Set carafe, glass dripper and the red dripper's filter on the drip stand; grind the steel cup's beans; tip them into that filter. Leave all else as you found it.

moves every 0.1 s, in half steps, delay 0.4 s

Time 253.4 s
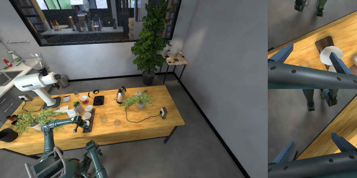C544 R403782316500600500414500551110e443740253 L361771369501600500414500550110e287731358

hold
R500498500 L500498500
R500490500e500490500 L500490500e500490500
R500480500e500480500 L500480500e500480500
R500472500e500470500 L500472500e500470500
R500466500e500464500 L500464500e500464500
R500456500e500460500 L500456500e500460500
R500448500e497458501 L500448500e503458499
R500454500e499458502 L500454500e503458499
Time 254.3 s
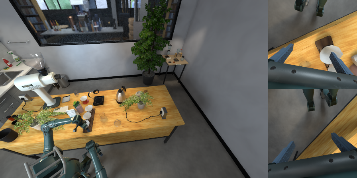C544 R403778316500600500414500551110e443736253 L361768369501600500414500550110e288727358

R500458500e500458500 L501458498e500458500
R500460500e500458500 L500460500e500458500
R500458500e500458500 L500458500e500458500
R500458500e500458500 L500458500e500458500
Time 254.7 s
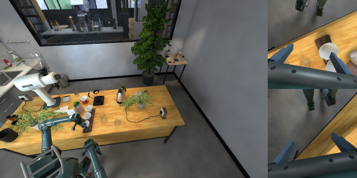C544 R404768316500600500414500551110e443727253 L361757369501600500414500550110e288718358

R500456500e500458500 L500458500e500458500
R500460500e500458500 L500460500e500458500
R500460500e500458500 L500458500e500458500
R500460500e500460500 L500460500e500458500
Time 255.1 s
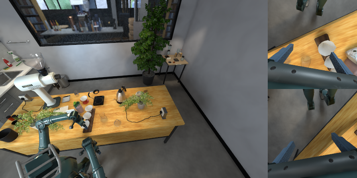C544 R403760316500600500414500551110e443720253 L361749369501600500414500550110e288711358

R500458500e500460500 L500460500e500460500
R500460500e500460500 L500460500e500460500
R500460500e500460500 L500458500e500460500
R500462500e500460500 L500462500e500460500
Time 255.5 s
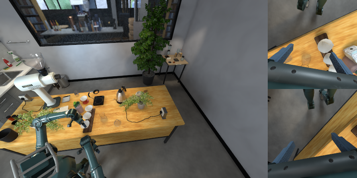C544 R403751316500600500414500551110e443711253 L361740369501600500414500550110e288702358

R500460500e500460500 L500462500e500460500
R500460500e500460500 L500460500e500460500
R500460500e500460500 L500460500e500460500
R500460500e500460500 L500460500e500460500
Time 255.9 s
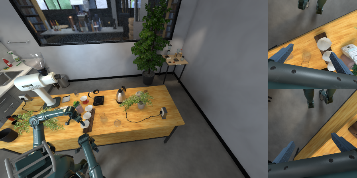C544 R403742316500600500414500551110e443702253 L361731369501600500414500550110e288693358

R500460500e500460500 L500460500e500460500
R500462500e500460500 L500462500e499460502
R500460500e500460500 L500460500e500460500
R500462500e500460500 L500460500e500460500
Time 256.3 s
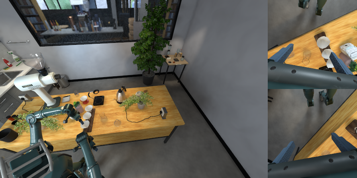C544 R403732316500600500414500551110e443691253 L361721369501600500414500550110e288682358

R500466500e503462499 L500466500e499460502
R500476500e503466499 L500476500e497464503
R500486500e503478499 L500486500e497478501
R500494500 L500494500
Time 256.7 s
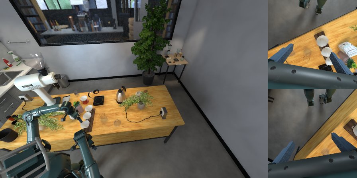C544 R403725316501600500414500551110e443685253 L361714369501600500414500550110e288675358

hold
hold
L500498500
hold
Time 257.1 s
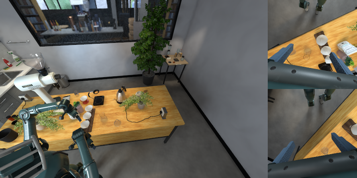C544 R403719316500600500414500551110e444677253 L361708369501600500414500550110e287668358

R501502503502500501460 L502500501
R502508510504502506460 L508504502496500494500
R503518521505506513460 L517512501491500487500
R505534542508512526460 L530520501482502476500
R508550559512516536500 L544528500476502467500
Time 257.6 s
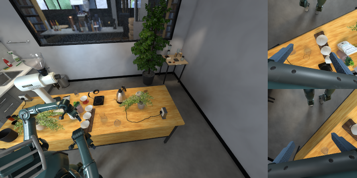C544 R403719316500600501414500551110e443678253 L361708369501600500414500550110e287668358

R508562570517520545500e539558500 L556530497469498457500
R506568573519524550500e539564496 L562526493464496453500
R502568567517526550500e537568497 L560520494464496453500
R502564563515528549500e530566496 L555514494464494453500
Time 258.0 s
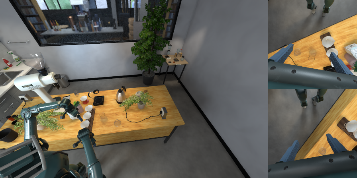C544 R404726324483598508420481557073e449685254 L368712369517598488416521550110e285673364

R500558557513530548500 L553508494464490453500
R501554555512532547500 L551504495462488452500e473562534
R502554554512534547500 L547500497463486455500
R504552554510538546500 L541496501464482457500
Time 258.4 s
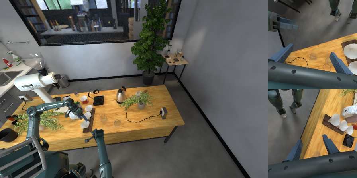C544 R405741339451584525445448565060e457699254 L381717368550579465429560536110e280686374

R506548553507540543500 L536494503462480458500
R512544551506542540500 L533492504459476459500
R515542553504544539500 L527492508460474462500
R520542553501546540500 L522494510462472467500
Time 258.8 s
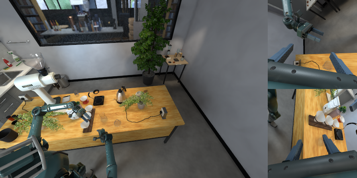C544 R406751350435563543479431570060e460709253 L390717368573551455449585513110e276696379

R523544550500548538500 L517494510458468472500
R526544549499548535500 L516494509456466476500
R527542547498546532500 L510496511456466482500
R529542546497546531500 L508498512455466488500
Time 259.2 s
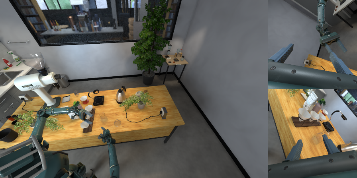C544 R409762363438539568529431566060e462724254 L397716369592510462479594474110e271717385

R532544545497550531500 L505500513452464495500
R536548543497552531500 L502502514449464501500e513512501
R535546540497552530500 L500506515451468506500e512504503
R532542536500550529500e476578520 L497510516452470509500e516490503
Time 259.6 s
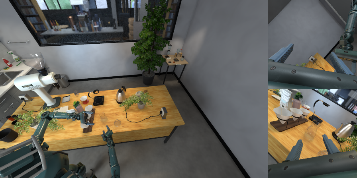C544 R414770373455527585562442552060e462734256 L399715371598489484500584445110e270728386

R530540531500548529500e471578520 L494510517451470511500
R528536526503550528500e466574522 L490512517449468514500
R525532522507552527500e461572528 L486516516451468515500
R523528517509552528500e455568530 L482516516453468516500
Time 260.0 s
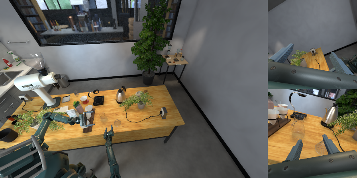C544 R422780382484522596589461524060e459749260 L399716374599491513516558420110e272732386

R518520513513548526500 L475518515454468519500
R515512507512540521500 L472516514456466519500
R508508502509530513500 L469514510461466517500
R504502502507520508500 L470512508467468516500
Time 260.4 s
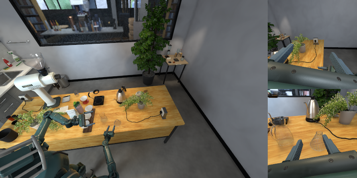C544 R428788387516519597598483487060e452765265 L397719378593510536532528410110e277726387

L476508504477476512500
R502498501502502501500 L483502503488484508500
L490500502494492504500
hold
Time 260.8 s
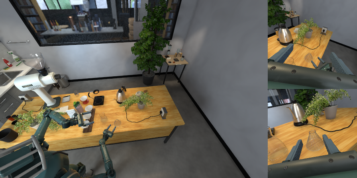C544 R430791389540515590591499459060e442777271 L390723380577538551554503416110e282718386

hold
R499502502
R502502510
R506504520
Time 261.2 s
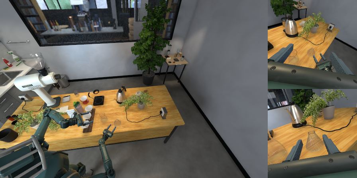C544 R431790389541515590591500458060e442778271 L387723380572544554560500420110e284716386

R512510536
R518514552
R521514560
R521514560
R520512553
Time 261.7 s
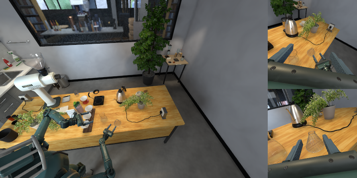C544 R431791391541515590591500458060e441778273 L387723380572544554560500420110e284716386

R518510543
R515506535
R512504527499500502460
R507502519499500502460
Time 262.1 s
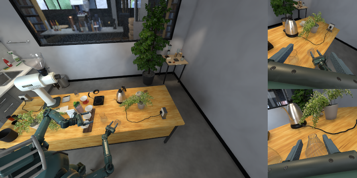C544 R436794403541515590591500459060e437777282 L387723381572544554560500420110e284716386

R507504510498500499460
R502502505500500500460
R502500501500500500466
R498500499
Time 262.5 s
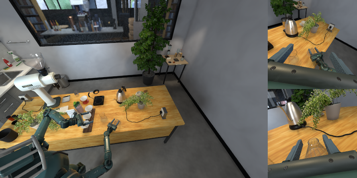C544 R439795412541515590591500459059e433776289 L387723381572544554560500420110e284716386

R500502500500500500490
R500504500500500500490
R500504500500500500490
R500504500498500499490
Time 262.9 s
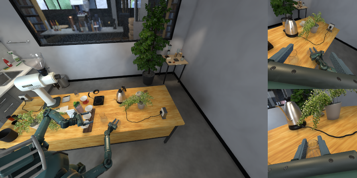C544 R440795413541515590591500459030e433775290 L387723380572543554560500420110e284716386

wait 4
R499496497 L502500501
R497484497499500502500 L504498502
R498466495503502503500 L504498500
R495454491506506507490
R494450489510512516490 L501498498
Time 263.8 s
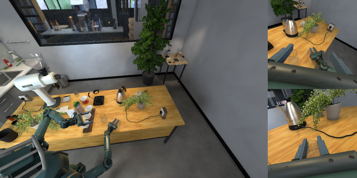C544 R440795413541515590591500459029e433775290 L387723380572543554560500420110e284716386

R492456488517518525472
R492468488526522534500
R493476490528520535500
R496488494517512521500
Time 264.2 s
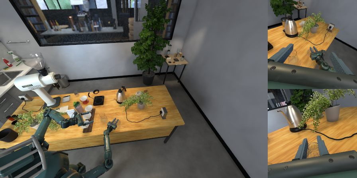C544 R439788411543514589590505456027e435774289 L388723380572544554560500420110e284716386

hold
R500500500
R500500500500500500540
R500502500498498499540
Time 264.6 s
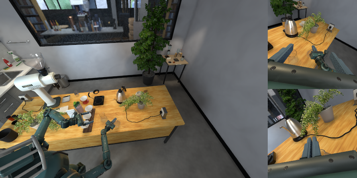C544 R437781409552511585579531448000e431778290 L388723380572544554560500420110e284716386

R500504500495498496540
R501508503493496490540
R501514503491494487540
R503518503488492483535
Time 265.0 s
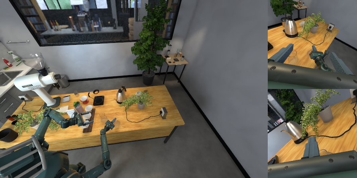C544 R437781409553511584577535447003e430779290 L388723380572544554560500420110e284716386

R501518503486490483500
R501518503486490483500
R503518503487492481500
R500520504488492483500
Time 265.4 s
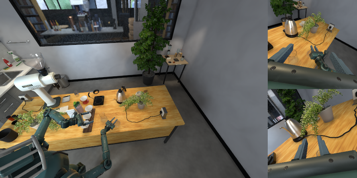C544 R438783409551512585582525448039e432777289 L388723380572544554560500420110e284716386

R501520503489492486500
R501524503493494490500
R503528503496498494500
R500528504
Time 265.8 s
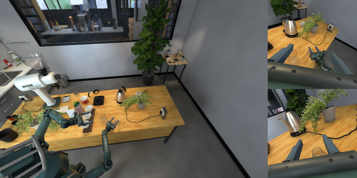C544 R438787410547514587587508452060e434776289 L388723380572544554560500420110e284716386

R501524503500500500460
R500520500500500500460
R500512500500500500460
R499506502500500500460
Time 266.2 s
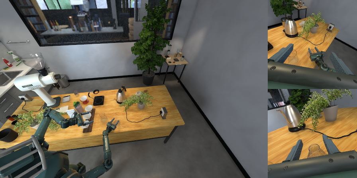C544 R438793411545515588589500455060e433776290 L388723380572544554560500420110e284716386

R502502501500500500466
R500500500
R500500500500500500490
R500502500500500500490
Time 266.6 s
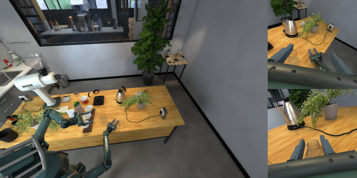C544 R438796411545515588589500455041e432777290 L388723380572544554560500420110e284716386

R500502500500500500490
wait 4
R500500500
hold
R500498500
R500494500
R500492500
R500492500
R500494500500500500490
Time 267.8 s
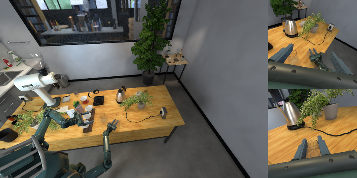C544 R438796411545515588589500455031e432777290 L388723380572544554560500420110e284716386

R501490503500500500490
R502490501500500500490
R500492500
R500494500
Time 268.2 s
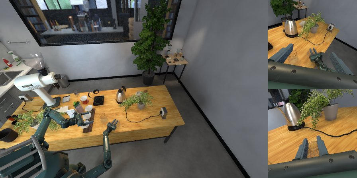C544 R438795411545515588589500455026e432777290 L388723380572544554560500420110e284716386

R500496500
R500498500
hold
hold
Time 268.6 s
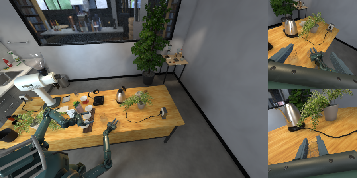C544 R438793411545515588589500455026e433776290 L388723380572544554560500420110e284716386

R500498500
R498494499
R499490497
R499488497
R498486499
R498484499
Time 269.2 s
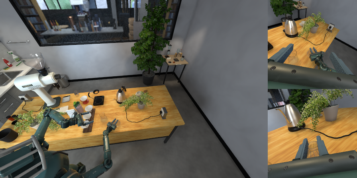C544 R438792411545515588589500455026e433776290 L388723380572544554560500420110e284716386

R501484498
R501486498
R501490498
hold
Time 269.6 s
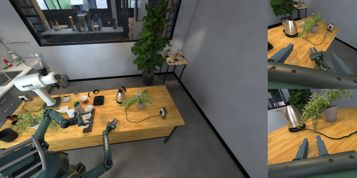C544 R438790411545515588589500455026e434775289 L388723380572544554560500420110e284716386

R498498499
hold
hold
R500500500
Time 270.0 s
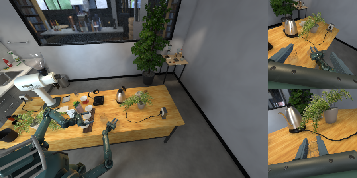C544 R438787410545515588589500455026e435774289 L388723380572544554560500420110e284716386

hold
R499494497
R499486497501502503500
R498476495508506510500
R494472493515510520500
R493472492522516528500
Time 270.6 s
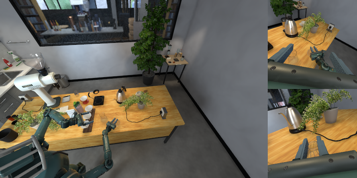C544 R438787410545515588589500455026e435774289 L388723380572544554560500420110e284716386

R494472493530520536500
R493478492535520540500
R495480491538518542500
R495484491540516542500
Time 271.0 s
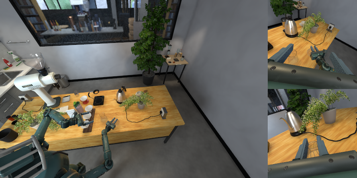C544 R437782409548513587586513450026e433776289 L388723380572544554560500420110e284716386

R493486492540512542500
R491488491540508542500
R491488491540506542500
R490490493540504542500
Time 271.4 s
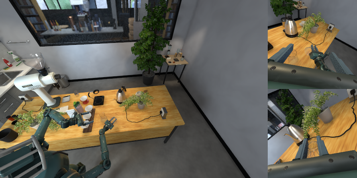C544 R436777407557507582568551448026e426782290 L388723380572544554560500420110e284716386

R490490493542500543500
R486490492541498545500e481518489
R484490491539496544500
R484490493539492544500
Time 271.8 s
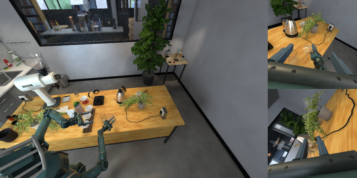C544 R434774405561502580543583465026e419787289 L388723380572544554560500420110e284716386

R481490494539490544500
R479488493537488545500
R477488492537488545500
R476486491534486546500
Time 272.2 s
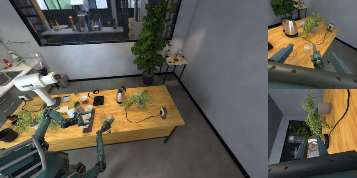C544 R431772403559497581513599494026e414792286 L388723380572544554560500420110e284716386

R472486489531484547500
R469484490531482547500
R468482492531480547500
R467480491529478548500
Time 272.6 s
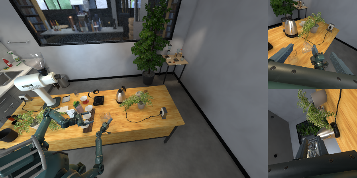C544 R428770402554493584482597519026e410795284 L388723380572544554560500420110e284716386

R463478490526478549500
R463476490523478550500e491506487
R461474489521476549500e495504487
R457472487520474549500
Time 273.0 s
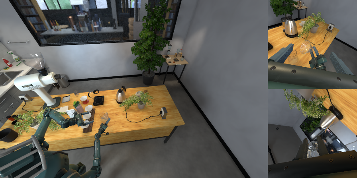C544 R421766400543490590443574536026e403799279 L388723380572544554560500420110e284716386

R456472486517474550500 L498500499
R457470489514474546500
R460472491512476541500
R470480493508482530500
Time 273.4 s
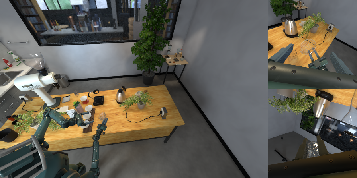C544 R412761397531488594414540533026e401800276 L388723380572544554560500420110e284716386

R482488496504490520500
R492494498502494510500
hold
hold
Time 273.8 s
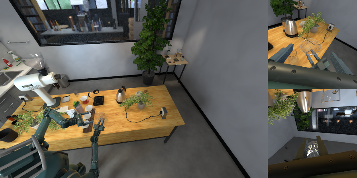C544 R403755395517486598402506518026e401801275 L388723380572544554560500420110e284716386

hold
L506504505
L514512508
L524522515
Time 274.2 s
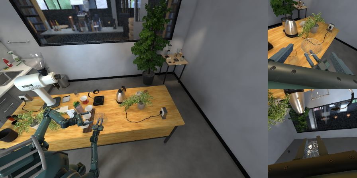C544 R401754394514485598401500514026e401801275 L388722380572544554560500420110e284716386

L531530523
L537534526
L539534526
L535530525
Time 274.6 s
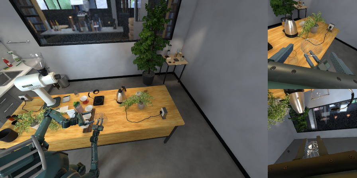C544 R401754394514485598401500514026e401801275 L391725382572544554560500420110e286717387

L529524522
L523518517
L518512513500500500479
L511510509
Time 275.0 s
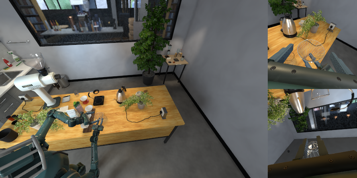C544 R401754394514485598401500514026e401801275 L399732388572544554560500420110e291721387

L506506505
L504502502
R498498499
hold
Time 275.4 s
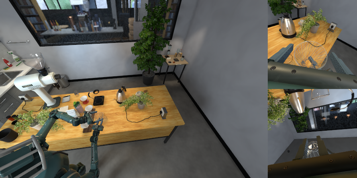C544 R401754394514485598401500514026e401801275 L403735391572544554560500420106e293723387

L500500500499500497492
hold
hold
R498498499500500500500 L503500499
hold
